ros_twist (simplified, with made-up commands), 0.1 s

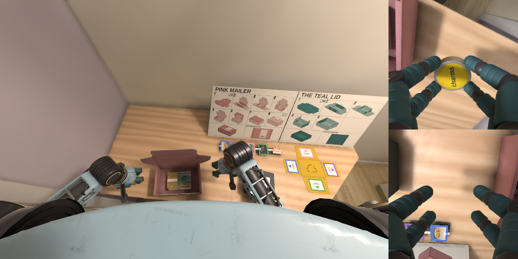R 273 -134 130, 0 1 -100, 0 100 1, 47, tips 19 -32 131, 19 32 131, -19 32 131, -19 -32 131. L 240 271 123, 7 3 -100, -31 95 1, 26, tips 19 20 131, 19 -22 131, -19 -23 131, -19 22 131. Base. Head 0 60. Camera 117 0 775, 50 0 -87, 0 -100 0

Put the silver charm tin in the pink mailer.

right_twist: {linear: {x: 0.000, y: 0.000, z: 0.000}, angular: {x: 0.00, y: 0.00, z: 0.00}}
right_gripper: {position: 0.047}
right_thumb: {thumb_x: 0.000, thumb_y: 0.000, thumb_z: 0.000}
right_index: {index_x: 0.000, index_y: 0.000, index_z: 0.000}
right_middle: {middle_x: 0.000, middle_y: 0.000, middle_z: 0.000}
right_ring: {ring_x: 0.000, ring_y: 0.000, ring_z: 0.000}
left_twist: {linear: {x: 0.033, y: -0.234, z: 0.002}, angular: {x: 0.00, y: 0.02, z: -0.63}}
left_gripper: {position: 0.012}
left_thumb: {thumb_x: 0.000, thumb_y: 0.000, thumb_z: 0.000}
left_index: {index_x: 0.000, index_y: 0.000, index_z: 0.000}
left_middle: {middle_x: 0.000, middle_y: 0.000, middle_z: 0.000}
left_ring: {ring_x: 0.000, ring_y: 0.000, ring_z: 0.000}
cmd_vel: {linear: {x: 0.000, y: 0.000}, angular: {z: 0.00}}
head: {pan: 0.00, tilt: 0.00}
